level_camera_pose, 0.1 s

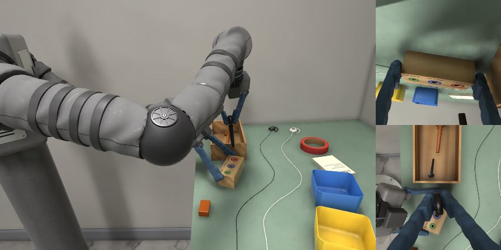R 111 295 684, 2 95 32, 100 -4 7, 9. L 84 438 631, 60 74 -30, 45 0 89, 122. Camera 476, -4 40 91, 100 10 0
R528574421502595532600496507009 L521609408560574470545500589122

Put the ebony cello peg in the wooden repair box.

R529573430501598520598494520000 L521609408560574470545500589105
